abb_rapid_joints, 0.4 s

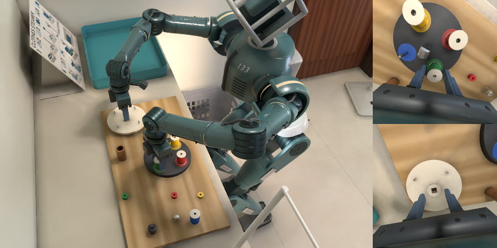R joints 101 17 -99 74 -78 87 -125, 532 -64 75, 0 1 -100, -1 100 1, 48. L joints 120 39 -124 101 -69 73 -113, 467 193 66, 1 0 -100, -26 96 0, 44. Torso joints 261. Base. Camera 602 914 1045, -21 -64 -74, -95 31 0
T_ROB_R: MoveAbsJ [101.0,17.3,-98.7,74.1,-78.3,87.3,-124.7], vmax, fine, tool0;
T_ROB_R: g_MoveTo 47.9;
T_ROB_L: MoveAbsJ [120.2,38.7,-123.8,100.9,-69.1,72.8,-112.7], vmax, fine, tool0;
T_ROB_L: g_MoveTo 44.0;
Set_torso [261.4];
Set_base [0.0,0.0,0.0];

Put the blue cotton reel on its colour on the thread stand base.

T_ROB_R: MoveAbsJ [101.0,17.3,-98.7,74.2,-78.3,87.4,-124.7], vmax, fine, tool0;
T_ROB_L: MoveAbsJ [122.7,38.9,-122.9,100.3,-67.0,75.5,-113.3], vmax, fine, tool0;
Set_base [-0.2,0.0,0.0];
